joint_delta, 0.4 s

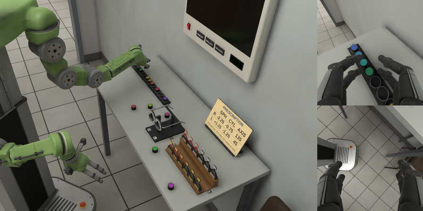R joints -15 -39 71 86 142 142 139, 384 -40 105, 4 31 -95, 99 12 9, 126, tips 18 -74 147, 18 74 147, -18 74 147, -18 -74 147. L joints 72 13 38 46 -8 -72 151, 177 843 65, -22 67 -71, 95 31 0, 36, tips 18 26 147, 18 -26 147, -18 -26 146, -18 26 147. Torso joints 698. Base. Camera 945 -613 1100, -31 70 -64, 91 42 3

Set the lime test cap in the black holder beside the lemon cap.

L456333606635584448410499t500500500i500500500m500500500r500500500 B500500500
